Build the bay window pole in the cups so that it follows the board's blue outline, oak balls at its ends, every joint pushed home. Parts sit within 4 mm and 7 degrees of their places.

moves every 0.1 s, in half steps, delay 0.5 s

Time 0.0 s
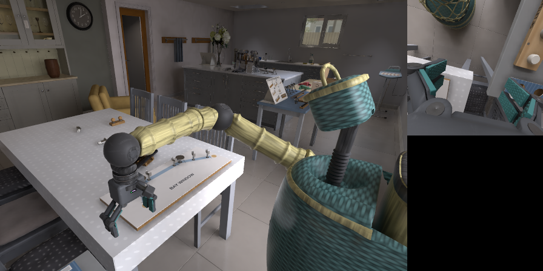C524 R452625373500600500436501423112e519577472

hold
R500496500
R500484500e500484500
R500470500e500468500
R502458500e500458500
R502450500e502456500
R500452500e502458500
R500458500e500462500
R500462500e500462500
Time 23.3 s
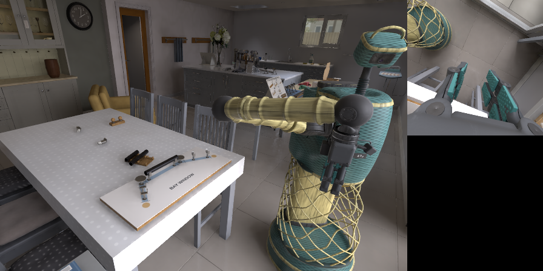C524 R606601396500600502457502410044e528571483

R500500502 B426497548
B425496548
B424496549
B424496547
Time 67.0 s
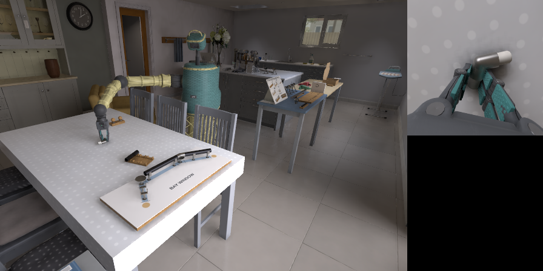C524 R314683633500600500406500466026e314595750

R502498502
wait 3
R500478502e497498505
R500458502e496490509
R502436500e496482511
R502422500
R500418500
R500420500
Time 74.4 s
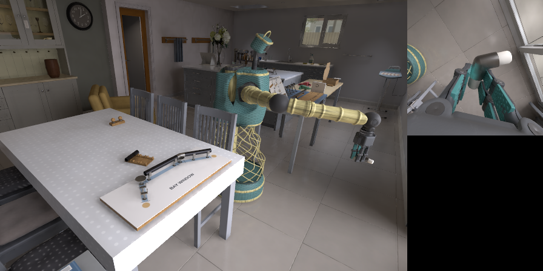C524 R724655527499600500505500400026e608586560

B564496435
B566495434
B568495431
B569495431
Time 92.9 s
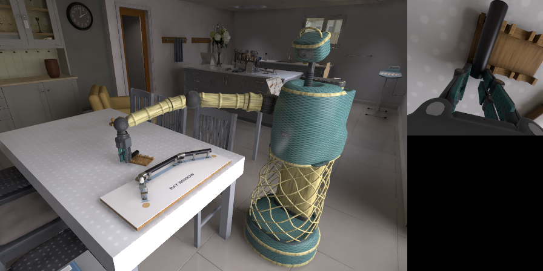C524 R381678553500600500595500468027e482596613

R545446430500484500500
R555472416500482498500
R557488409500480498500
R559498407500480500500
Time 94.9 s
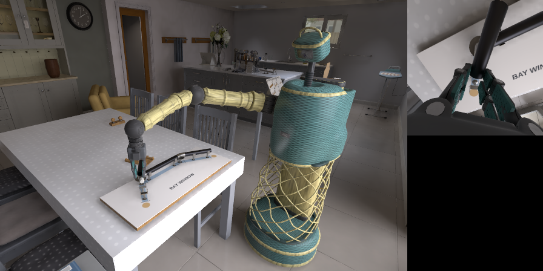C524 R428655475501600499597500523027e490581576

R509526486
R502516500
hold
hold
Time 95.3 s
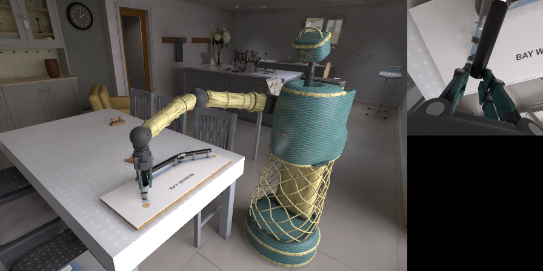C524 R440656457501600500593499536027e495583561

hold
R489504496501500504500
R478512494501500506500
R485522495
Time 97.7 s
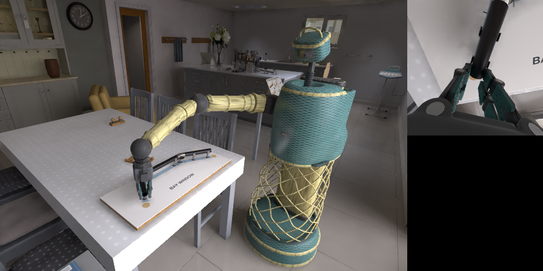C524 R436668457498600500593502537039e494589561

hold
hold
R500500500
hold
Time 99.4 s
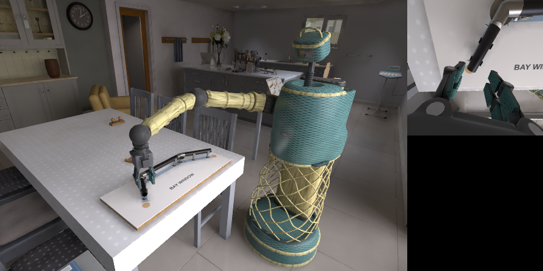C524 R437653463504600495577500564052e491582571

R500494561497442486500
R500492569501440485500
R499494576503440485500e491516526
R497494578503440485500e494510530
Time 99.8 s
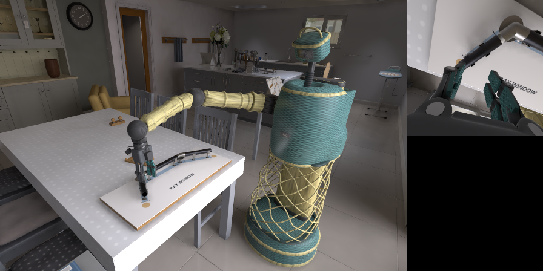C524 R438652471516599493541500591052e488584579

R496494580504442487500e494502532
R491492577504442487500
R487492576504440487500
R474494585508440488500
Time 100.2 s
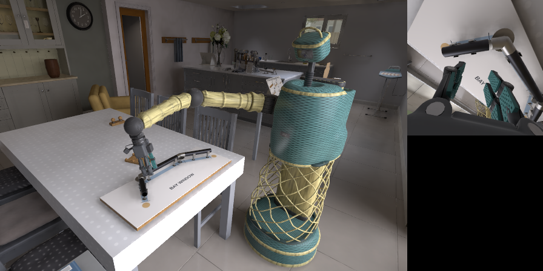C524 R438650486527596502497499600052e486587586

R461492591512440489500e503472505
R451492593513440491500e505450497
R447490592513440493500e509438496
R443490593513440495500e510440500
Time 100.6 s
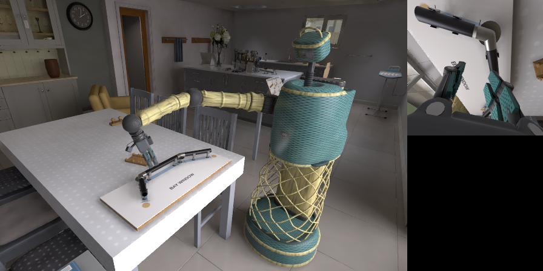C524 R436649503533593516453501589052e485587593

R441490591513440495500e504460507
R436492586515440495500
R430494577516440497500
R417494565515440501500
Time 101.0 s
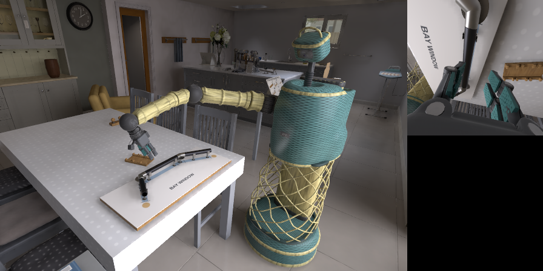C524 R426648523527589537419500559052e486578594

R407492555515440503500
R402492550515440505500
R399494547514440507500
R399494545514442507500
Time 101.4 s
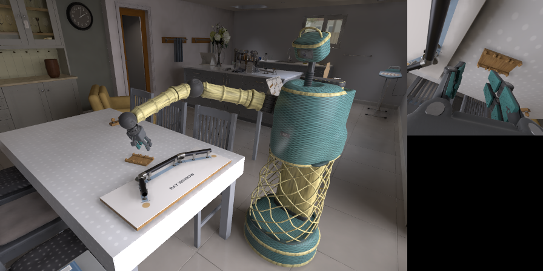C524 R413647542511583554402501518052e486573598

R404494542514444507500
R417494535511450506500
R436494527507460505500
R464494515505478505500
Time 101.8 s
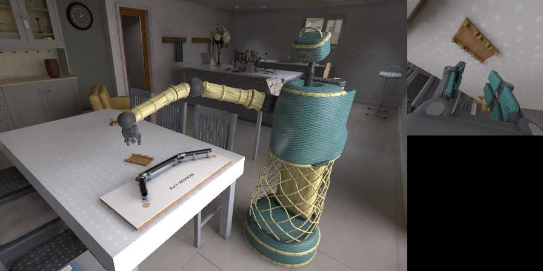C524 R389646556480577561405500468052e486572600

R486496503
hold
hold
hold
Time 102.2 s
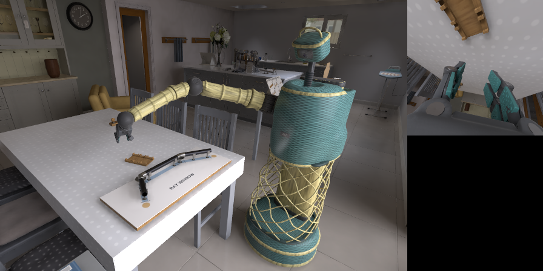C524 R374645563460572557419502441052e486572605

hold
B499500502
B497500506
B495500513
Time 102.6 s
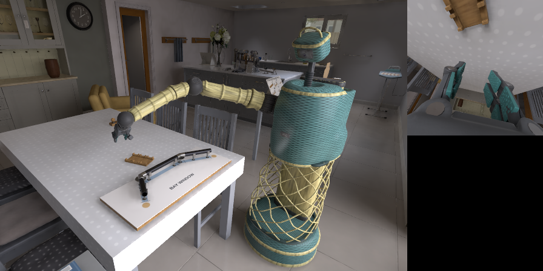C524 R372645563457571556421501439052e486572606

B492500520
B488500526
R503496495500498500500 B485500532
B482499539
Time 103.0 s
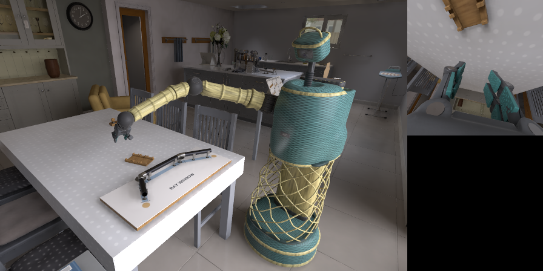C524 R373645561457571556421501438052e486572605

B479499546
R503498495 B477499550
B475499555
R504498499 B473498560
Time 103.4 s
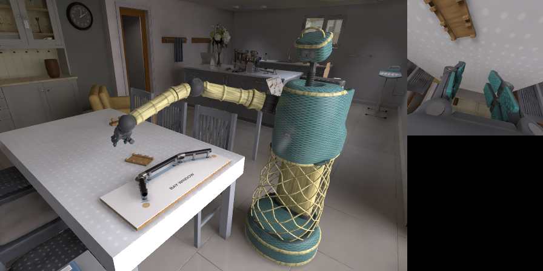C524 R380645539452571551428501431052e489572595

R504498497 B470498565
B468498568
R502496502 B467498572
B466498575
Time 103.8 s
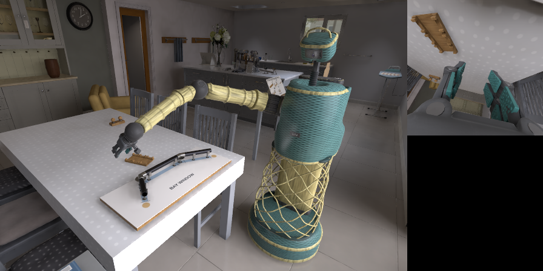C524 R396645506445571544438501421052e496572575

B464497578
R502498500 B463497581
B463497581
B462497582
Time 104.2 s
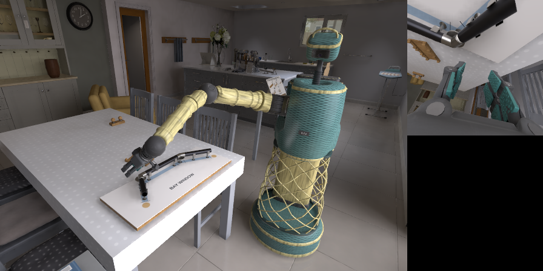C524 R428645462437571532456501410052e511572550

B462497583
B462497583
B462497582
B463497581
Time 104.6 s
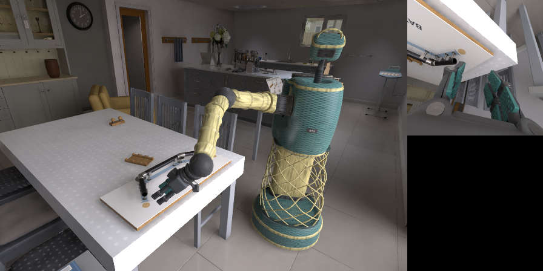C524 R476645420431571515479501402052e535572526

B464497579
B465497577
B466497574
B467497571
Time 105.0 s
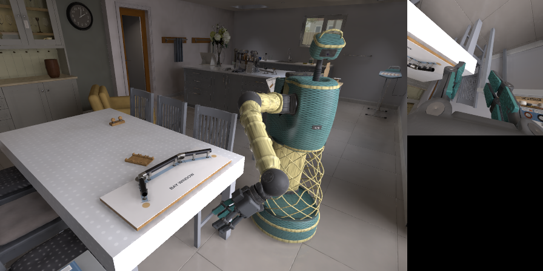C524 R535645390429571497505501400052e565572508

B469497566
R498498502 B471497562
B473498557
B476498551
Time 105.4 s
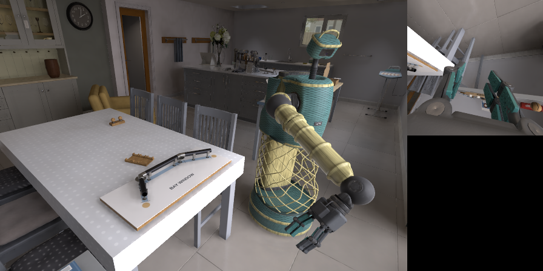C524 R596645377432571480529501404052e597572498

B478498547
R500500500 B481498542
B484498535
B486498529
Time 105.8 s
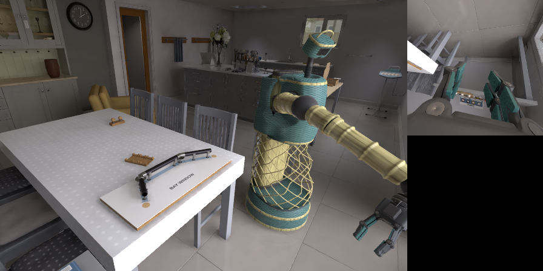C524 R647645378437571467547501412052e624572497

R498500500 B489499523
B493499517
R494500499 B496499512
B497499506
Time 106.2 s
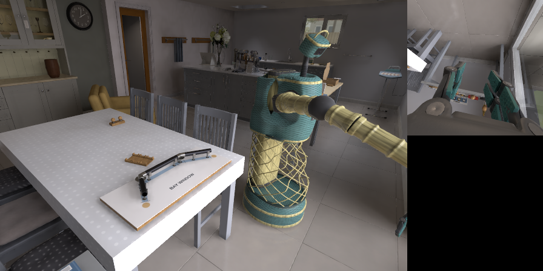C524 R680645383442571459558501419052e642572498

B496499500
R500496502 B490499493
B483499484
B475499474
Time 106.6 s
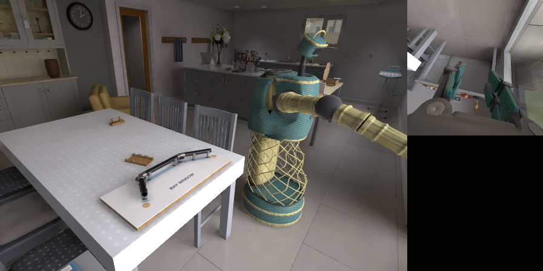C524 R692645387444571456563501422052e648572500

R495496503 B468500464
R495498503 B461501455
R492496502500502498500 B455502449
B449503446
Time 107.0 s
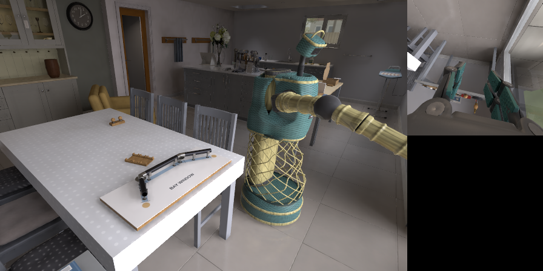C524 R687645390444571457562501422052e644572504

B444503443
B439504440
R501496504 B435505437
B433506436
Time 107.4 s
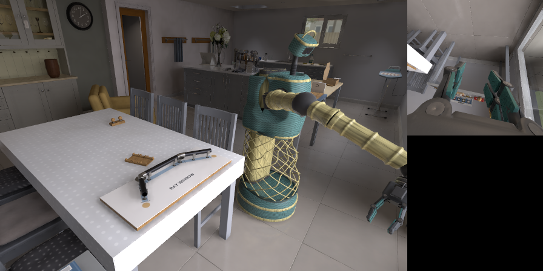C524 R647645402440571463553501415052e616572520

B431506436
R502496502 B429506437
B428506439
B428506440
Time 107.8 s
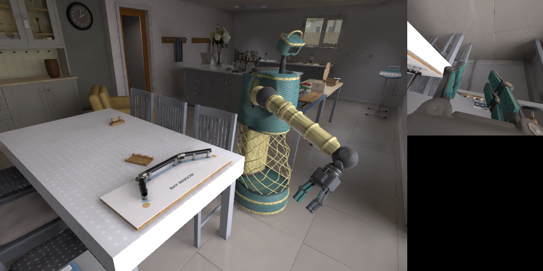C524 R586645431435571474538501408052e575572551

B430506442
B432505445
B435505448
B438504450
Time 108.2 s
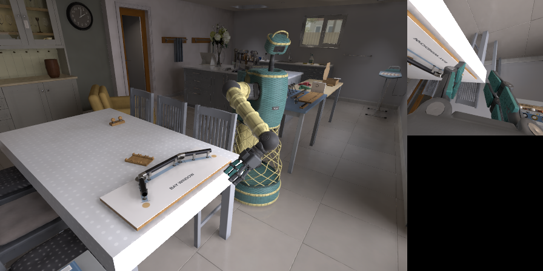C524 R521645476431571487520501402052e534572597

R502498500 B442504454
B448503458
R504498499 B453503462
B459503467
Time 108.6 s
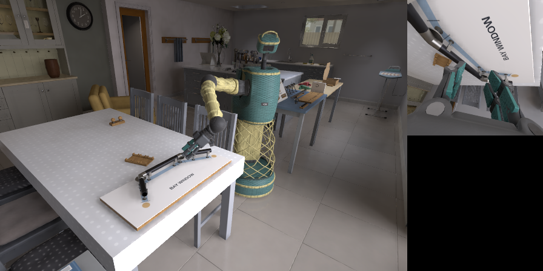C524 R470645531430571499502501400052e504572647

R502498500 B466502473
B473502481
B480502488
R505500495 B487501494
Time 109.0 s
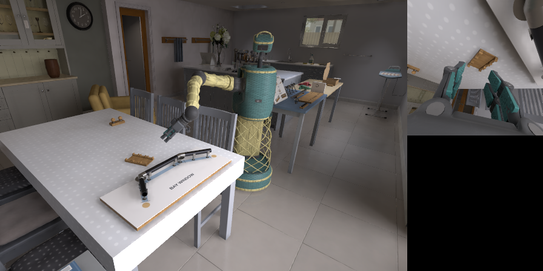C524 R438645579430571509488501401052e488572689

B495501498
B504501495
B514501484
B524500469
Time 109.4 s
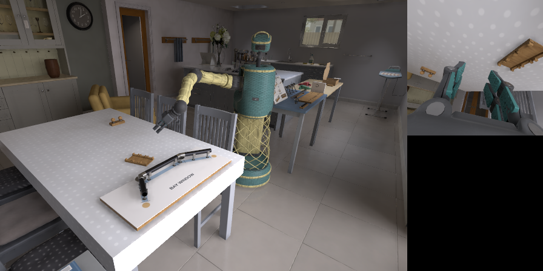C524 R423645607431571514480500402052e481572713

R495502503 B533500455
R493502505 B542499446
R498500502 B550498438
R498500500 B555496432
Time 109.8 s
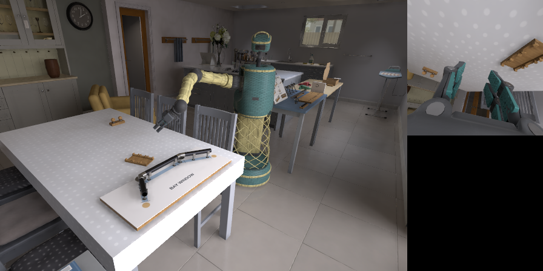C524 R423645606431571515480500402052e481572712

B559496429
B562495429
B563495429
R500500502 B561495432
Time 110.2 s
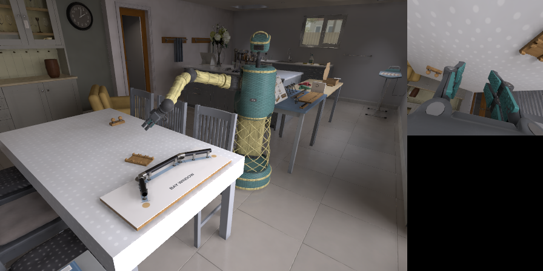C524 R394645618434571524467501406052e466572715

B557495437
B552495443
R504496499 B546496452
R504496497 B538497462
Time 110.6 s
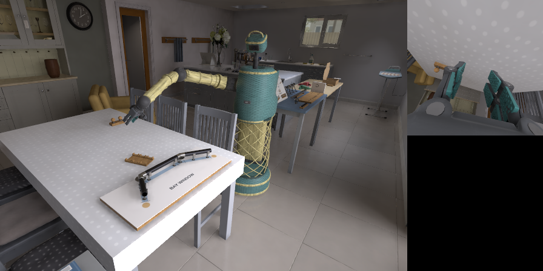C524 R353645644440571537449501414052e443572725

B529497472
R504494499 B519498483
R505494497 B508498495
hold
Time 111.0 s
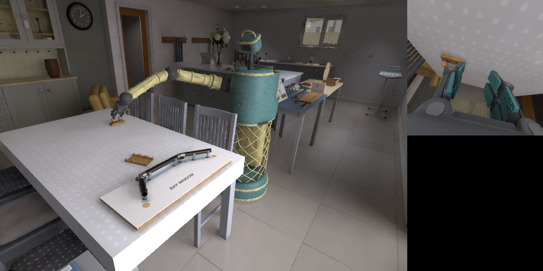C524 R323645673447571546434501425052e426572737

hold
hold
hold
hold
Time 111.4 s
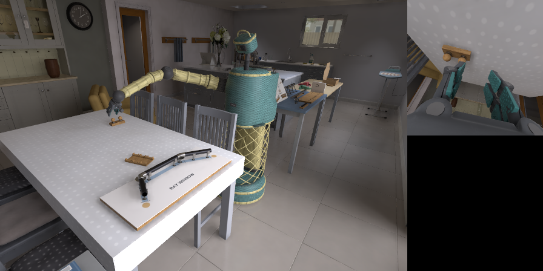C524 R313646682450571549430501429052e420572740

hold
R498506523500502500500 B500500500
R493522548500506500500
R486534572500508500500
